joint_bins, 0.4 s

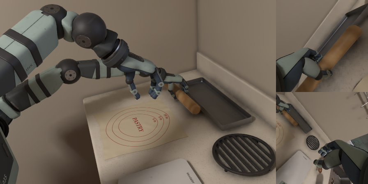R joints 154 7 53 65 71 -38 -35, 546 -103 300, 0 0 -100, 100 0 0, 23, tips 12 22 105, 18 57 105, 3 57 105, -10 58 102. L joints 112 8 -1 41 -6 -20 -5, 778 272 38, 24 -2 -97, -97 1 -24, 34, tips 13 -13 104, 17 -60 105, 4 -58 105, -11 -59 102. Torso joints 649. Base. Camera 437 -642 609, 15 86 -48, 96 -24 -13

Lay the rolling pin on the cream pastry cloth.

122 146 156 197 122 167 181 72 128 128 128 128 128 128 128 128 128 128 128 128 191 120 121 228 132 158 127 59 128 128 128 128 128 128 128 128 128 128 128 128 128 128 128 128
